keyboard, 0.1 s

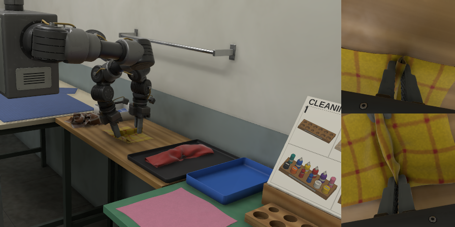R -206 581 1670, 29 93 22, 62 0 -78, 4. L -120 583 1744, -3 100 -3, 62 0 -79, 10. Base. Camera 598, 1 27 96, 100 -5 0

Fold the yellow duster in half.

R> d1 r8 q1 x4 L> r9 q1 x5
